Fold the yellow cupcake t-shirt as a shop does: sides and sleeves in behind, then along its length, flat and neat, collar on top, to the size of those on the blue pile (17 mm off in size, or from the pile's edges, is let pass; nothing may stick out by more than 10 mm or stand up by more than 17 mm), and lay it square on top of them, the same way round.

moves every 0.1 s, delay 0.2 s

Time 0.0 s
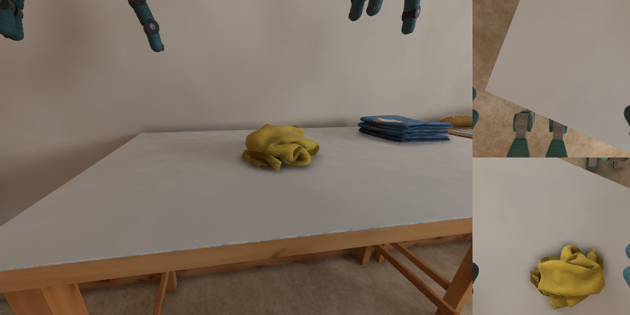C520 R559474336500600501415500448126t500425646i512574647m488574647e616444297 L455484318500600500585500553126t500575645i512426647m488426647e414433256 E468520

hold
B500498497
B501493491
B502487481
B502481472
B502475464
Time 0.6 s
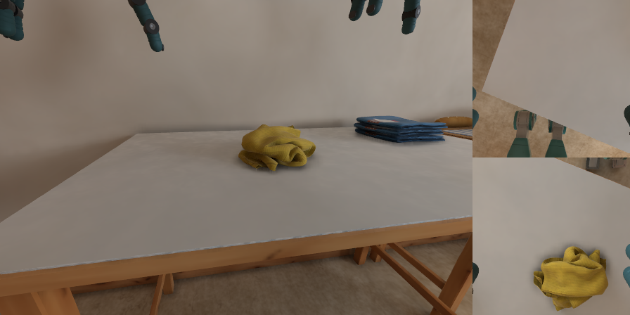C520 R559474336500600501415501448126t500425646i512574647m488574647e616444297 L454484318501600501585499553126t500575645i512426647m488426647e414433255 E468520

B502471458
B503468454
B503466451
B503465450
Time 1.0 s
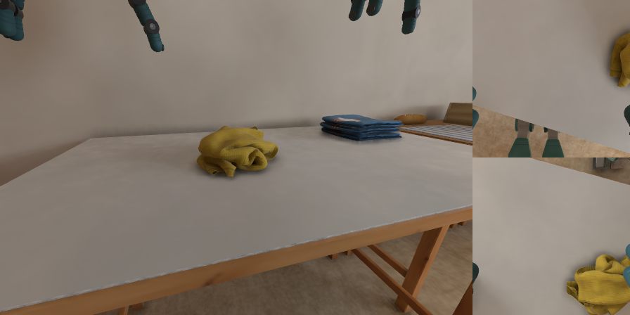C520 R559474336500600501415500448126t500425646i512574647m488574647e614444298 L455484318500600500585499553126t500575645i512426647m488426647e412433253 E468520

B502466451
B502468454
B502472458
B502476465
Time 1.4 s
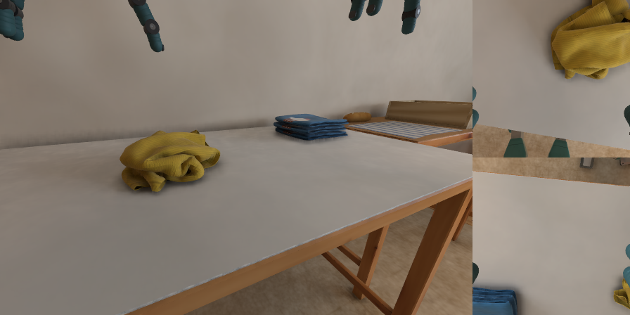C520 R559474336500600501415500448126t500425646i512574647m488574647e613444297 L455484318500600500585500553126t500575645i512426647m488426647e412433253 E468520

B502481473
B502487481
B501494490
hold
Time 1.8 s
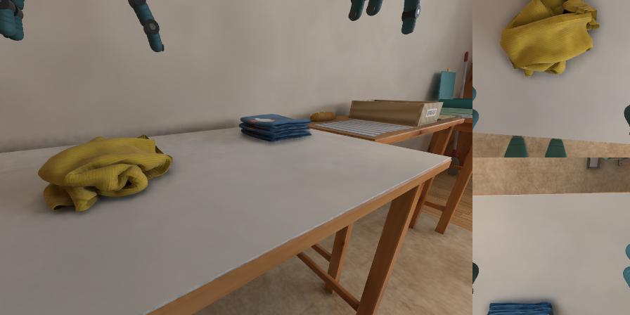C520 R559474336499600501415500448126t500425646i512574647m488574647e615444297 L455484318500600500585500553126t500575645i512426647m488426647e413433255 E468520

hold
hold
hold
hold
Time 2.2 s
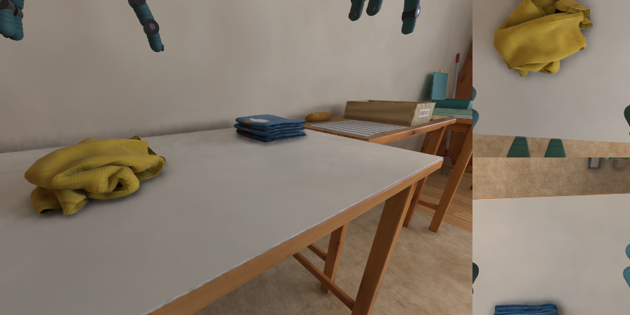C520 R559474336500600501415500448126t500425646i512574647m488574647e617444297 L454484318500600500585500553126t500575645i512426647m488426647e414433256 E468520

E510494
E536478
E568458
E594442
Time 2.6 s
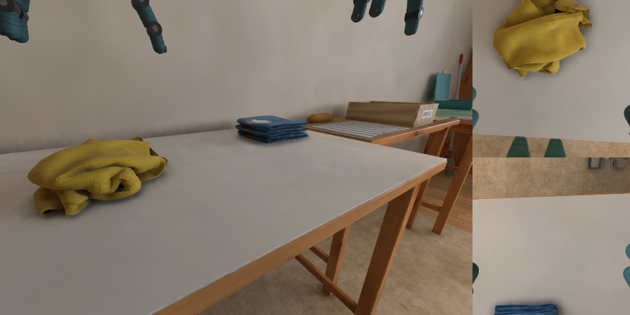C519 R562474334500600501414500449126t500425646i512574647m488574647e618444294 L457485319500600500586500551126t500575645i512426647m488426647e415433258 E469519

E603437
E590445
E560464
hold
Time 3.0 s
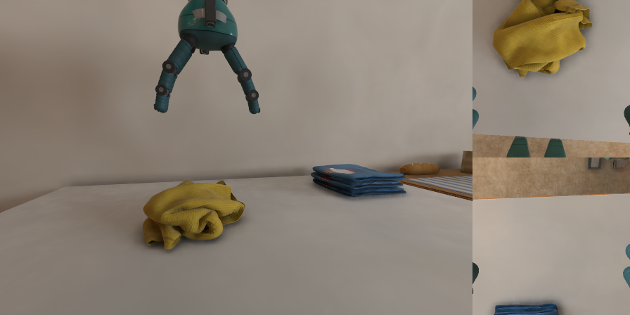C505 R598480304500600501401500485126t500425646i512574647m488574647e635450246 L495490329500600500599500516126t500575645i512426647m488426647e433439288 E491505

hold
hold
hold
hold
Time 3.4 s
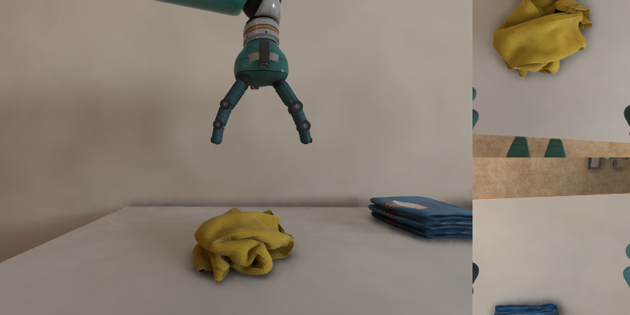C500 R608482289500600501400500500126t500425646i512574647m488574647e636452226 L510492330500600500600500501126t500575645i512426647m488426647e443441298 E500500

hold
L493500500499497499500t500497500i500504500m500504500
L486500500498493498500t500488500i500512500m500512500
L481500501497491497500t500488500i500512500m500512500
L480500500496490496500t500490500i500511500m500511500
L479500500496489496500t500493500i500511500m500511500
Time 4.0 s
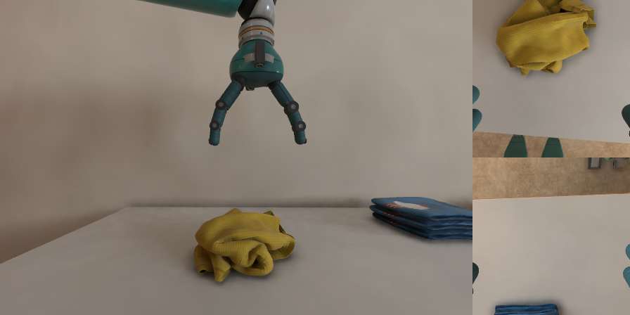C500 R608482289500600501400500501126t500425646i512574647m488574647e636452225 L508493329502600499600498505123t500571646i512431647m488431647e440441298 E500500

L478500500496489496500t500494500i500511500m500511500
L475500500495488496500t500494500i500511500m500511500
L473500500495487495500t500494500i500511500m500511500
L472501501495486495500t500493500i500504500m500504500
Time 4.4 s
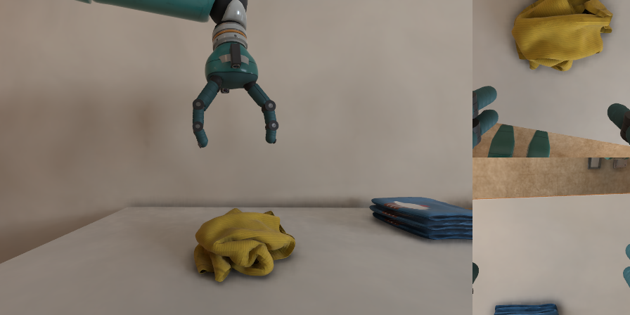C500 R608482289500600501400500501126t500425646i512574647m488574647e636452225 L499493329509599494597493522096t500559646i512446647m488446647e429443298 E500500

L472500501495486495500t500492500i500504500m500504500
L471501500494485495500t500491500i500503500m500503500
L469500500494484495500t500499500
L468501500494484495500t500489499i500512499m500512499e468503485
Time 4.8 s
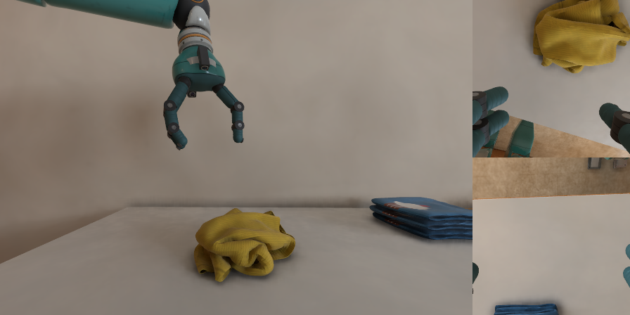C500 R608482289500600501400500501126t500425646i512574647m488574647e636452225 L487493329518598489590488542080t500551646i512454647m488454647e415445295 E500500

L468500500494485494500t500498500i500501500m500501500e469502483
L468501500494484494500t500501500i500499500m500499500
L468501500494484495500t500502500
L468500499494484495500
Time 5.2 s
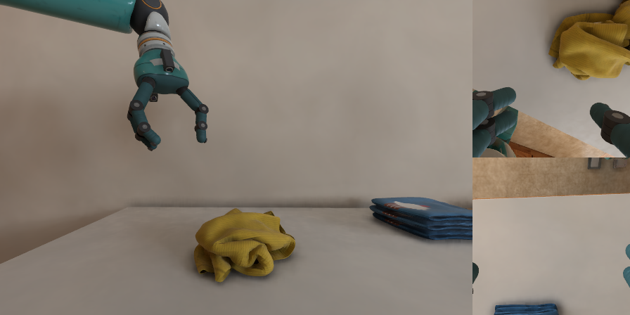C500 R608482289500600501400500501126t500425646i512574647m488574647e636452225 L473493329529595486576486563064t500542646i512462647m488462647e401447288 E500500

L468500500494484494500
L468500500494484494500
L469501499494485495500
L470501499495486495500
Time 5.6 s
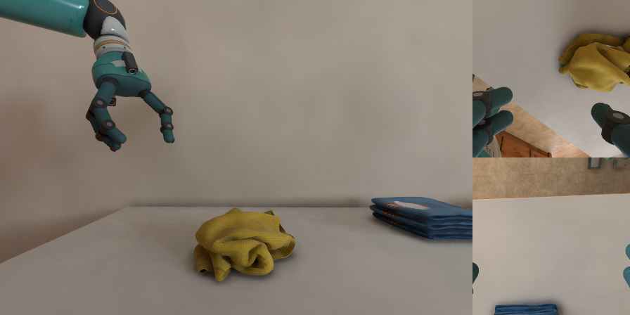C500 R608482289500600501400500501126t500425646i512574647m488574647e636452226 L459493329541590487557487581070t500545646i512458647m488458647e389449280 E500500

L471501500495486495500
L472500500495486495500
L473501500495486496500
L475500499495488496500
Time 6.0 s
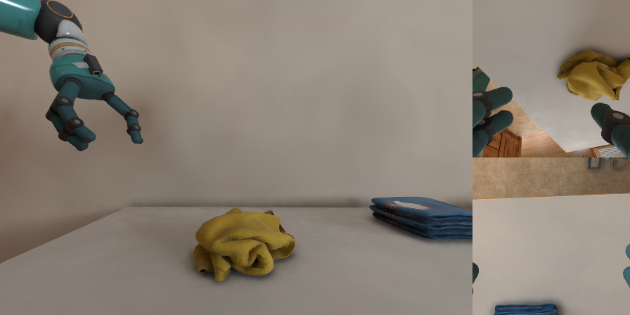C500 R608482289500600501400500501126t500425646i512574647m488574647e636452226 L446493329551586490536490593070t500545646i512458647m488458647e380452271 E500500

L477501499495489496500
L478500500496489496500
L479501500497489497500
L482500500497491497500e494497487
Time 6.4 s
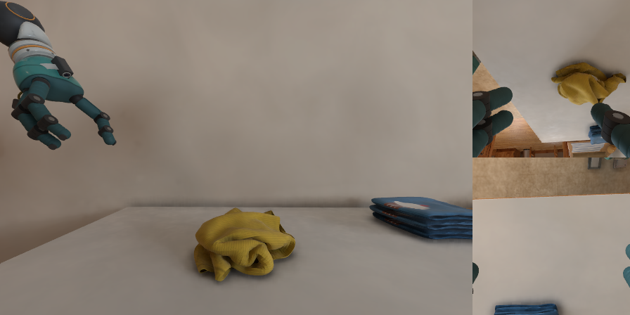C500 R608482289500600501400500501126t500425646i512574647m488574647e636452226 L435493329558581494517495598070t500545646i512458647m488458647e374453264 E500500

L485500500497493497500
L492500500498496498500
L497501500
hold
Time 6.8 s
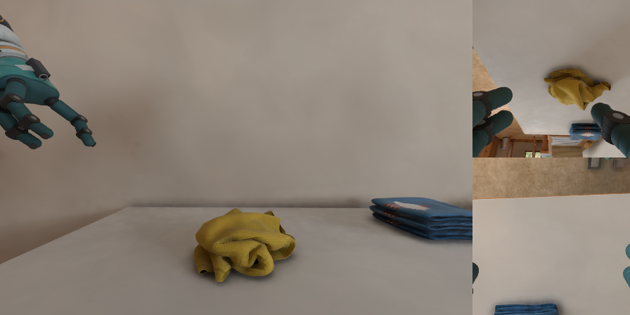C500 R608482289500600501400500501126t500425646i512574647m488574647e636452225 L427493329562578498503499600070t500545646i512458647m488458647e371453258 E500500

hold
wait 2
R501500500
R502500500501500501500
R504500500
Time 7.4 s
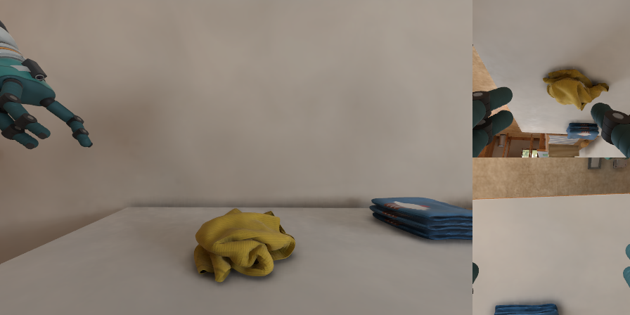C500 R608482289500600501400500501126t500425646i512574647m488574647e636452225 L427493329563578498502500600070t500545646i512458647m488458647e371453258 E500500

R505500501501500501500
R506501501501500502500e502505497
R507501501502500502500e502506496
R509501501502500502500e502506495
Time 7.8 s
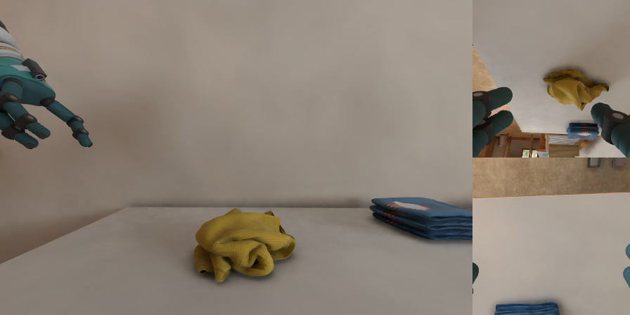C500 R610482289499600502400499501126t500425646i512574647m488574647e637452224 L427493329563578498502500600070t500545646i512458647m488458647e371453258 E500500

R510502501502500503500e502505494
R510502501503499504500e503508494
R511503502503499504500e503509495
R512505503503499504500e503510494 L500501500
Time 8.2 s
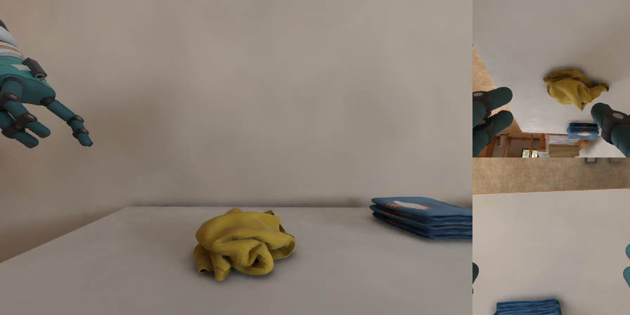C500 R613482289495600505400495500126t500425646i512574647m488574647e638454222 L427493329563578498502500600070t500545646i512458647m488458647e371453258 E500500

R512507503503499505500e503511495
R512508503504499505500e504515494
R511509504504498506500e504517495
R511511505504498506500e503516497
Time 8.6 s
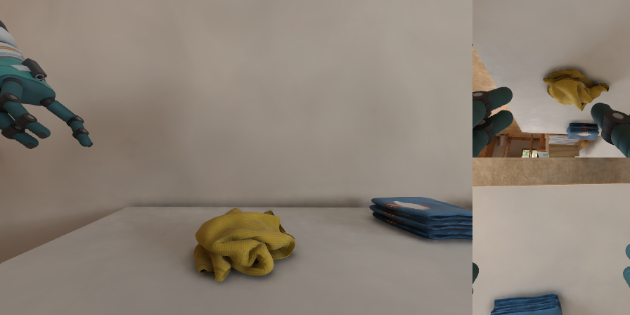C500 R618485291488599509401488498126t500425646i512574647m488574647e639459220 L427493329563578498502500600070t500545646i512458647m488458647e371453258 E500500

R511512507504498507500e503519498
R510514508505497507500e503520500
R507516510505496507500e503523502
R505519511505495508500e502523504
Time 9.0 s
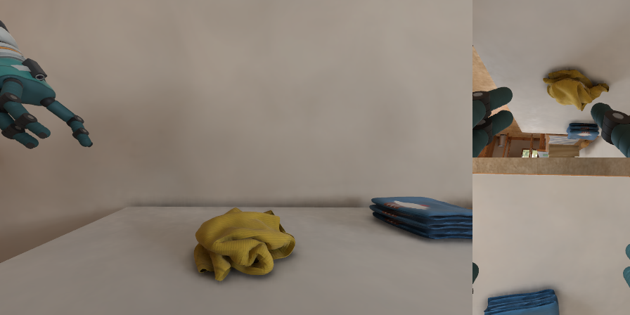C500 R623489293478596515402479494126t500425646i512574647m488574647e640466218 L427493329563578498502500600070t500545646i512458647m488458647e371453258 E500500

R502520514505494508500e502525508
R500521516505494508500e500526511 Le500500500
R496520519506493508500e499525513
R493524520505492508500e498525516
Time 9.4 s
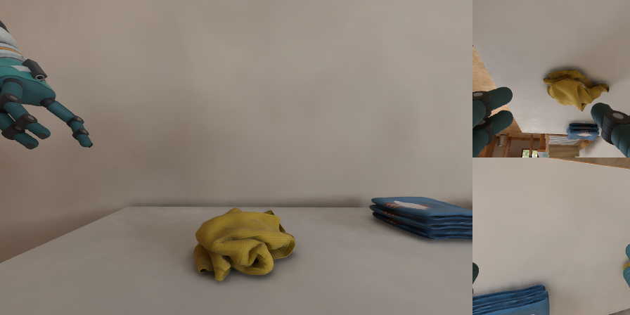C500 R625498298466592519406468485126t500425646i512574647m488574647e641477220 L427493329562578498502501600070t500545646i512458647m488458647e371453258 E500500

R488522523505491508500e496525519
R484521526506491507500e495523522
R480521528506490507500e494521524
R475520529506489506500e492521527
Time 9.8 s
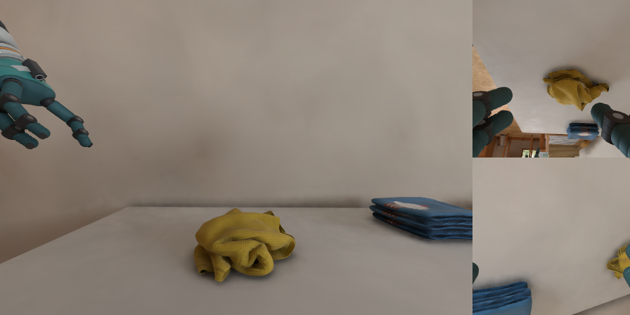C500 R621507307452585521414458471126t500425646i512574647m488574647e640488227 L427493329562578499502500600070t500545646i512458647m488458647e371453258 E500500

R471516530506488506500
R468514530506487505500
R465513530507487504500
R462511530507487503500e486509533
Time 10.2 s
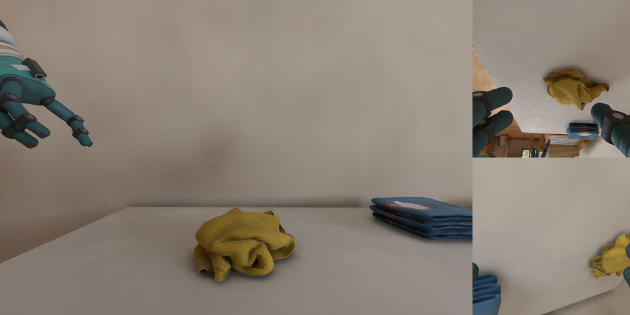C500 R610515320441578519425454453126t500425646i512574647m488574647e637496240 L427493329562578499502500600070t500545646i512458647m488458647e371453258 E500500

R459508529507486502500e485504533
R458504528507486501500e483501534
R458502527507486501500e482499534
R458500524507486500500e482496533
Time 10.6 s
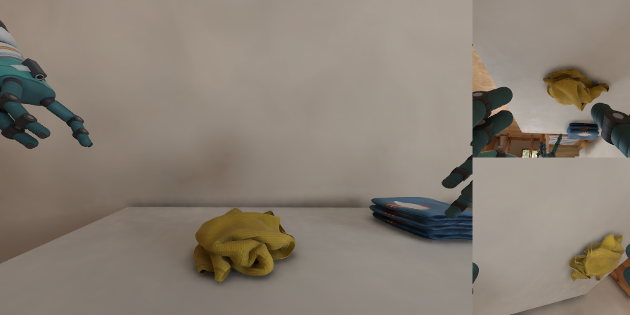C500 R593520333434574513439456434126t500425646i512574647m488574647e631500254 L427493329562578498502500600070t500545646i512458647m488458647e371453258 E500500

R458498522507487498500e481494531
R458496521507487498500e480490530
R460495518507487497500e481487528
R462494516507487497500e481487525
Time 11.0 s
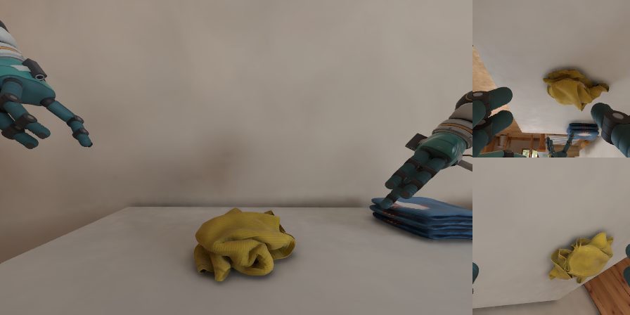C500 R574520344432573506455464418126t500425646i512574647m488574647e622499269 L427493329562578498502500600070t500545646i512458647m488458647e371453258 E500500

R464492515508488496500e481486524
R467491513508489496500e482485521
R470492511507490496500e482485519
R473491510506491495500e483484517
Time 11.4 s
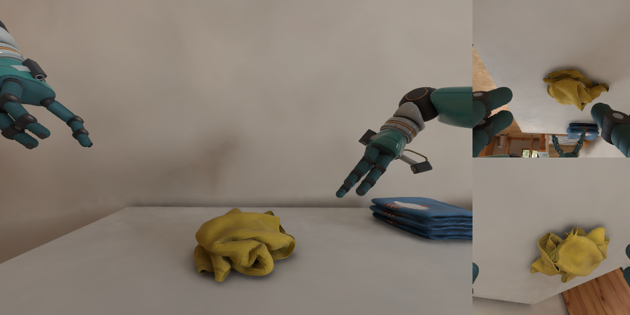C500 R557517351435576500471476408126t500425646i512574647m488574647e614493281 L427493329563578498502500600070t500545646i512458647m488458647e371453258 E500500

R475491509506491495500e484484515
R479492508506492495500e485484513
R481491507506493496500e487485510
R484492506505494496500e488486509
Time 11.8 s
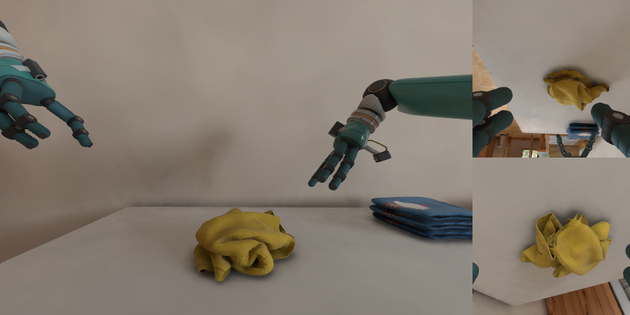C500 R545513356441581499484486402126t500425646i512574647m488574647e606486289 L427493329563578498502501600070t500545646i512458647m488458647e371453258 E500500

R486494505505494496500e489488508
R488494504504495497500e491489506
R491495503503496497500e492491505
R494496503503497498500e494493504
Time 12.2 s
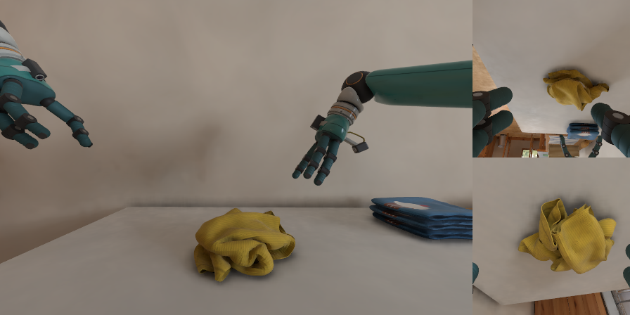C500 R538510358447585500493495400126t500425646i512574647m488574647e600480293 L427493329563578498502500600070t500545646i512458647m488458647e371453258 E500500

R495497502502498498500
R497498501501499499500
hold
hold
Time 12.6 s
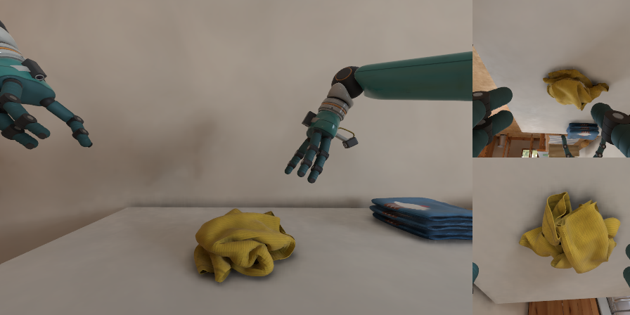C500 R534509360450586501498500400126t500425646i512574647m488574647e597477295 L427493329563578499502500600070t500545646i512458647m488458647e371453258 E500500

R499501500t500501500i500499500m500499500
R497503500500501499500t500510500i500490500m500490500
R496504500t500512500i500488500m500488500
R496504500499501499500t500511500i500489500m500489500
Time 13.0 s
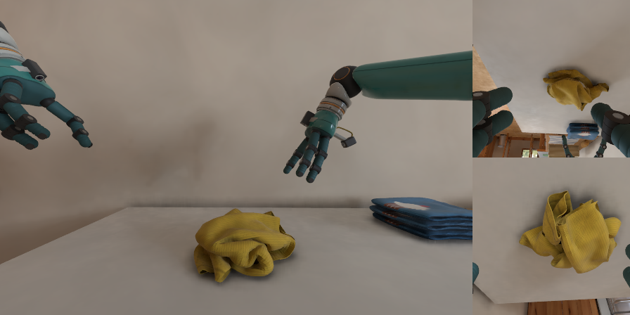C500 R534509360450587501498500400126t500426646i512573647m488573647e597477295 L427493329563578498502500600070t500545646i512458647m488458647e371453258 E500500

R497505500499501498500t500508499i500490499m500490499
R496505501t500506500i500489500m500489500
R495505501500501498500t500506500i500489500m500489500
R495505500499502498500t500506500i500488500m500488500
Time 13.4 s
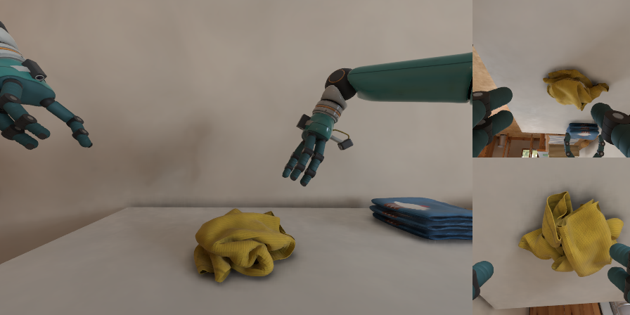C500 R532511360452588501497499400101t500440646i512557647m488557647e596477295 L427493329563578498502500600070t500545646i512458647m488458647e371453258 E500500

R495505500t500507500i500489500m500489500
R495506501500501499500t500508500i500489500m500489500
R495506501500502498500t500508500i500488500m500488500
R494506500499502498500t500509500i500488500m500488500
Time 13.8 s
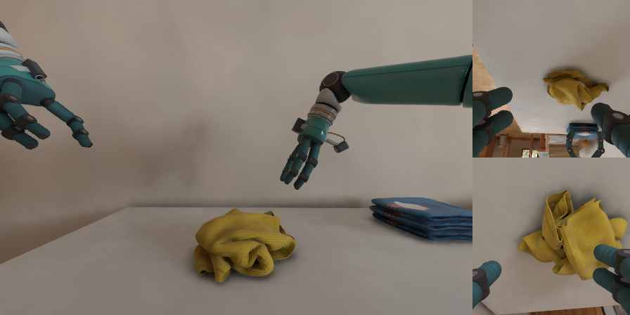C500 R530513360454589501495498400080t500447646i512544647m488544647e594477296 L427493329563578498502500600070t500545646i512458647m488458647e371453258 E500500

R494506500499501498500t500509500i500488500m500488500
R494507501499501498500t500509500i500495500m500495500
R494507501499502498500t500511500i500494500m500494500
R495506501499502498500t500512500
